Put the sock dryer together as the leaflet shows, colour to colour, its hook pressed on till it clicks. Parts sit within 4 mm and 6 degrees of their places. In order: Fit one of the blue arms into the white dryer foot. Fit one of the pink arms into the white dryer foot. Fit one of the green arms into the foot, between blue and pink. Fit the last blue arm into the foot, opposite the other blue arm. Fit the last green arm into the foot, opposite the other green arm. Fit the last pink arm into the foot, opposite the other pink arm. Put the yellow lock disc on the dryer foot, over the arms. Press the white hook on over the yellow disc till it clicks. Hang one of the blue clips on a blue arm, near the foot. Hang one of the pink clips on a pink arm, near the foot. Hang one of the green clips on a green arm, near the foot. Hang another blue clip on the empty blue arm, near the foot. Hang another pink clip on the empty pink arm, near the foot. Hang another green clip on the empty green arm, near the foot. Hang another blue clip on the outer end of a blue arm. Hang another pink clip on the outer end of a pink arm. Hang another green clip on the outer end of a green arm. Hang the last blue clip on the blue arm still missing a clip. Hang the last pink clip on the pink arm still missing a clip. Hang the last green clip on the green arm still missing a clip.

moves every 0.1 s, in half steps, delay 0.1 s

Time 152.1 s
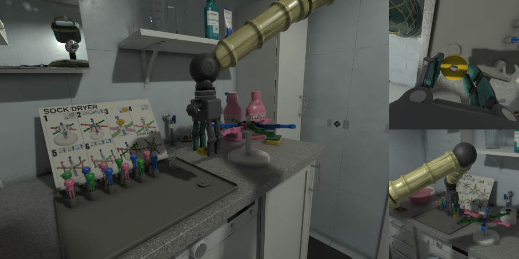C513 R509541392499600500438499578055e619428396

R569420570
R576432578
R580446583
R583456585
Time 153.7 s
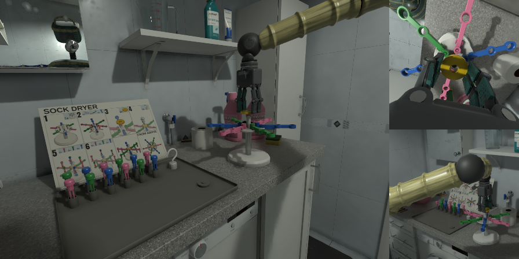C513 R552525435500600500438500579055e660436393

hold
hold
R498498498
R496498498
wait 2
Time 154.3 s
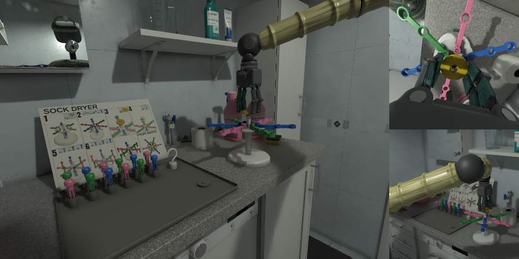C513 R551525435500600500438500579055e660436394

hold
R502506500
R502514502
R500522500
R500526500
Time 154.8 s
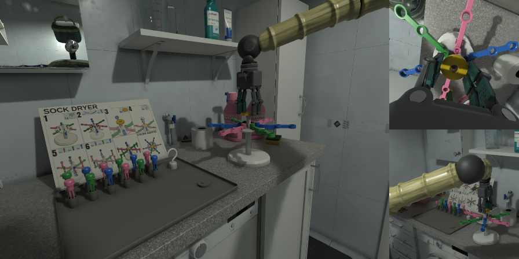C513 R552528435500600500438500579055e660437394

R500528498
R498526496
R498520498
R498512498
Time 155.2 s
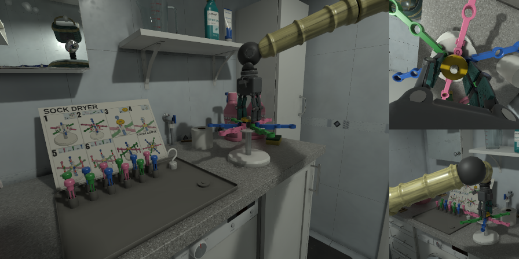C513 R552534435500600500438500579055e659438395

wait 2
R498500498
hold
R498500498500500500511
hold
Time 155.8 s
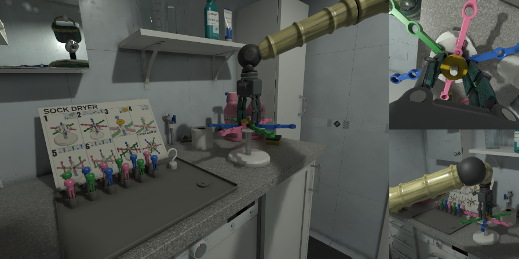C513 R552534435500600500438500579055e659439395

hold
hold
R502496498
R500482498
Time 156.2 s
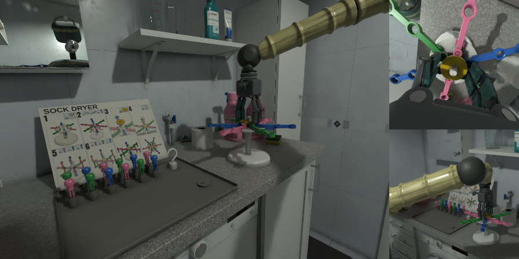C513 R552534435500600500438500579066e659439395

R498466498
R490454497
R479456494
R452474490
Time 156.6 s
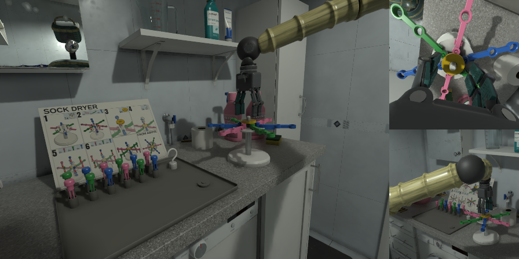C513 R550526435500600500438500579066e658436394

R424492485
R399508482
R385516480
R383522478
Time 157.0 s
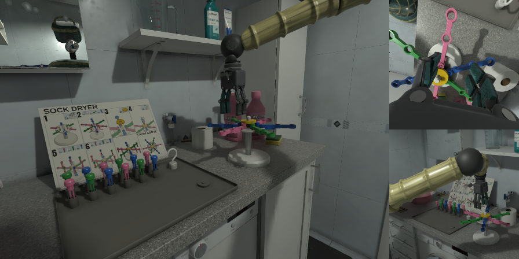C513 R529527431501600500438500579066e638432397

R385524478
R383528478
R383532478
R385536478
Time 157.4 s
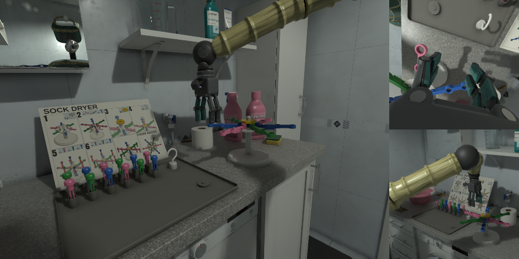C513 R504533427501600500438501579066e612433398

R387538479
R397542482
R410546485
R432546488
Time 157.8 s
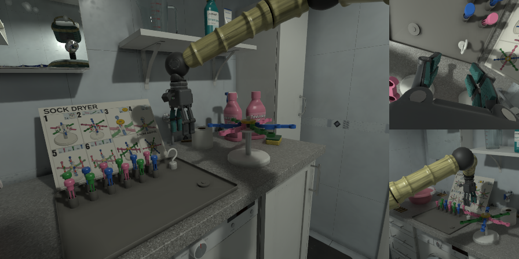C513 R481542423501600500438501579066e589440397

R457544493500500502500
R479534496
R492522497500500502478
R498510500
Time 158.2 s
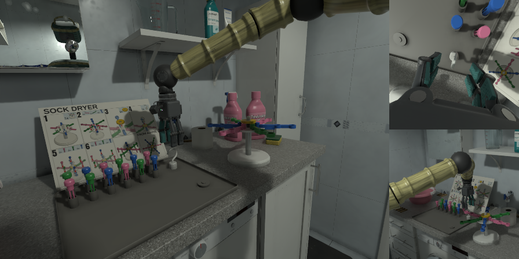C513 R474550422500600500438501579063e582445396

R500506500
R502504500
hold
hold
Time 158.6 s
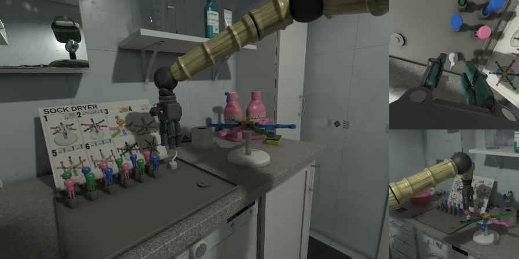C513 R475551422500600500438500579044e582446396

hold
hold
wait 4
R502510496e496500498
R501520494e494504499
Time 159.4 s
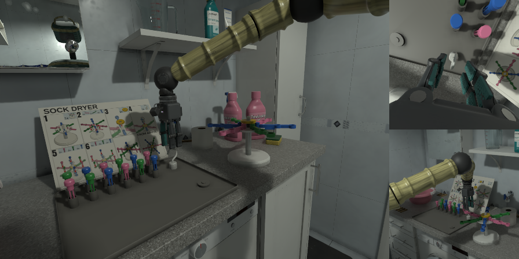C513 R475552422500600500438500579044e582446396

R499530494e494512501
R500538496e492514501
R500542498e490518501
R500544498e490524503
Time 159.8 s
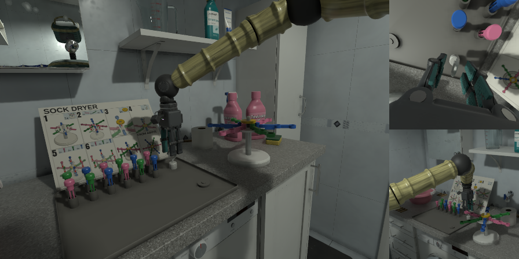C513 R475560421500600500438500579044e580449396

R500546498
R500544500
R500536500
R500524498
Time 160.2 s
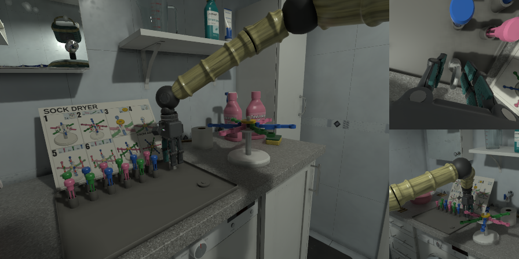C513 R475569421500600500438500579044e578455397

R500514498
R500508498
hold
hold
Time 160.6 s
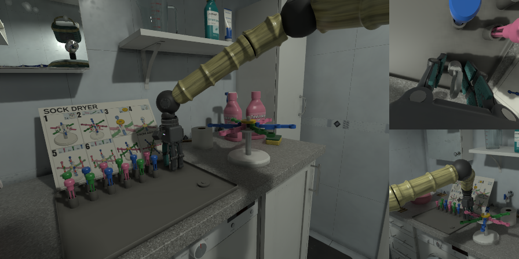C513 R475572421500600500438500579044e578456397

R500500500500500500460
R500500500500500500460
R500498498500500500460
R500498498500500500472
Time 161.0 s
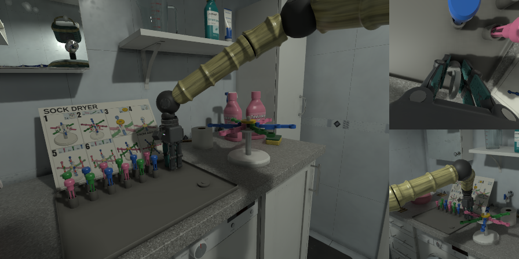C513 R475572421500600500438500579027e578456397

hold
hold
R500482500
R502464500
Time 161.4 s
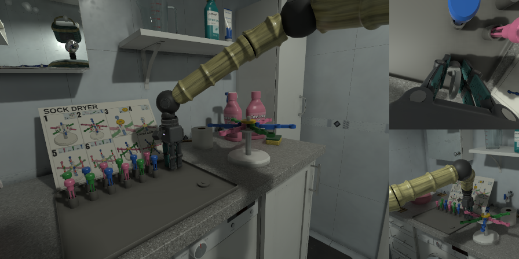C513 R475570421500600500438500579027e578455397

R504446500
R512436501
R537430506
R566426512
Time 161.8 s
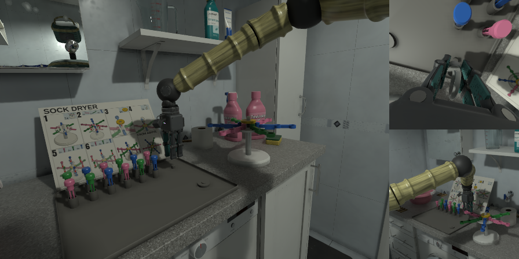C513 R479557422500600500438500579027e585447397

R586428516
R599432518
R603440520500498498500e603458504
R603444520e603464500
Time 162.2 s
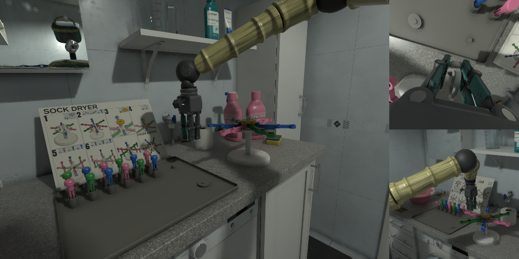C513 R499543425499600500438499578027e607437399

R605446518e606472497
R609448519498498498500
R605450520
R599456518
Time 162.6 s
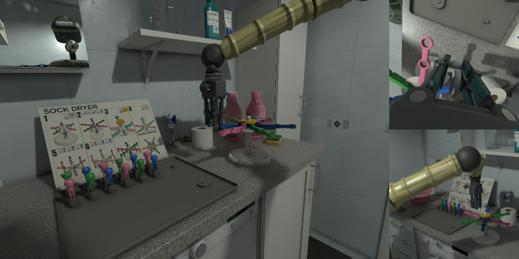C513 R522531429499600500437499577027e632432398

R591462517
R580468515500498498500
R572474514
R566480512
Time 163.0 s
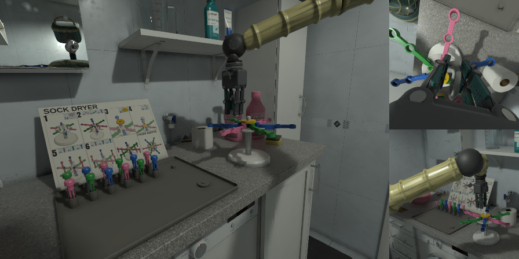C513 R540524433499600500436499577027e650433395

R556488509
R543494507
R527502507
R516508502
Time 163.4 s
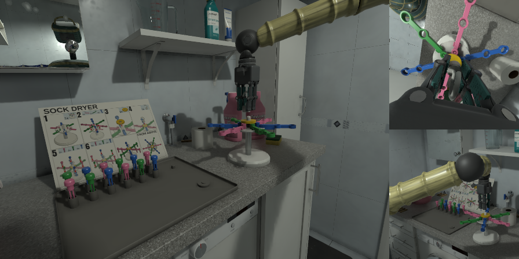C513 R550522435499600500436500577027e660435393

R506510499
R502506500
hold
hold
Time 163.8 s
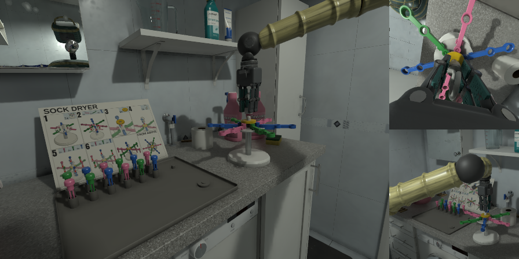C513 R552524435500600500436500577027e660436393

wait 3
R498498498
hold
hold
R498500498
hold
hold
R500506498502500498500
R502514498
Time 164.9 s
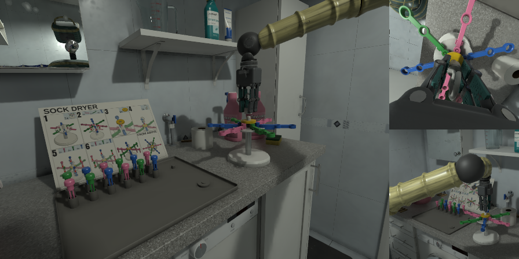C513 R551524435500600500436500577027e660435393

R502518498
R500516498
R500516498
R500514498
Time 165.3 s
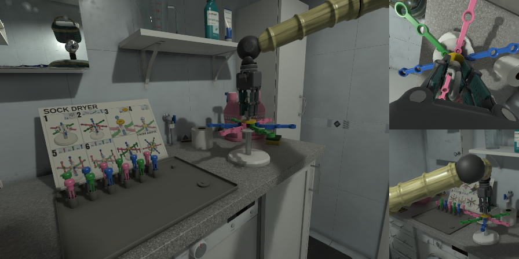C513 R551528435501600500436500577027e659436394

R500514498
R500512498
hold
R498504498
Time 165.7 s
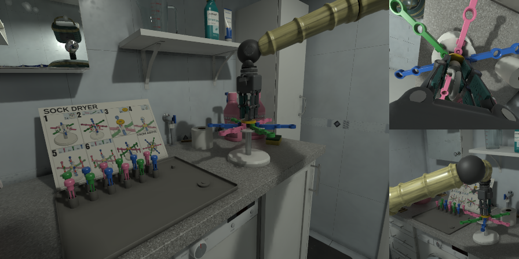C513 R552530435500600500436500577027e659437394

R498504498500498500500
hold
hold
R500508498
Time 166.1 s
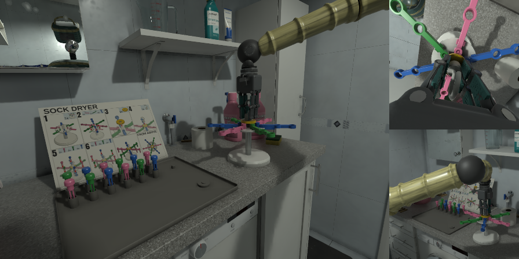C513 R552531435500600500435500576027e659437394

R500512498
R500516498
R500520498
R500522498
hold
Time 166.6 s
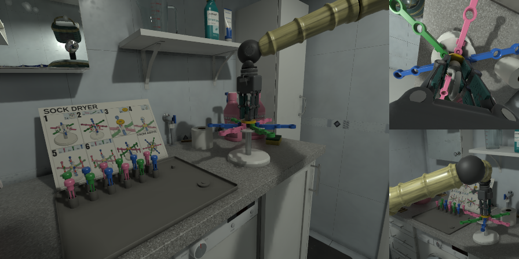C513 R552531435500600500435500576027e659437394

R500522496
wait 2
R500514496
R500506496
R500500496
R498494496
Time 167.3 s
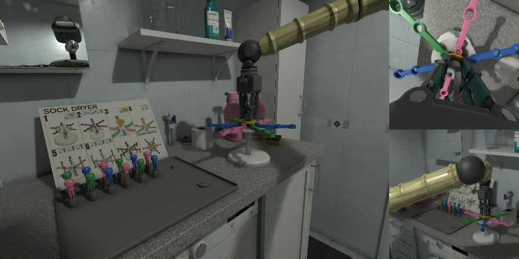C513 R552531435500600500435500576027e659437394

R498492496
R498490496
hold
hold
R498494496
R498496496500500500517
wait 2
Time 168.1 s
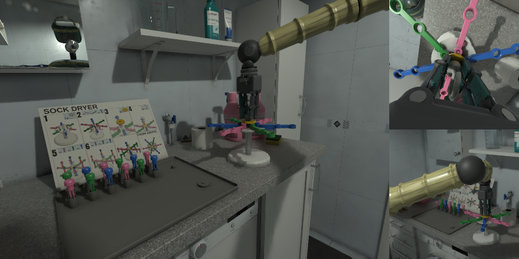C513 R552531435500600500435500576034e659437394

hold
R502500500
R502484500
R500464498
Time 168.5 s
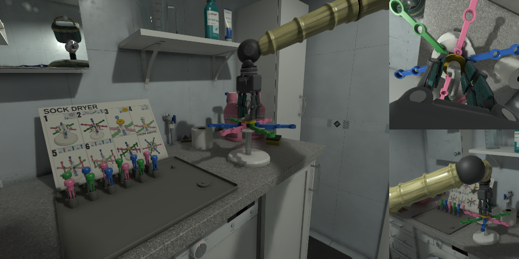C513 R552530435500600500435500576044e660437394

R498446496
R498436496
R500432498
R498436498
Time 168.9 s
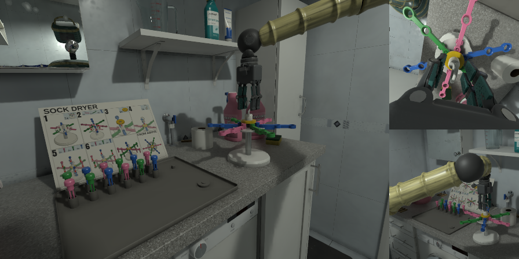C513 R552518435500600500435500576044e661433392

R483446494500504498500
R464458488500510498500
R433484478500522500500
R408506469500532500500
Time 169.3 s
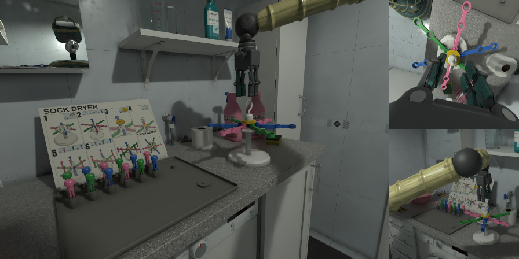C513 R546507433500600500440500580044e654427391

R393522463500542500500
R387532461500548502500
R386538459500554502500
R389540461500560502500
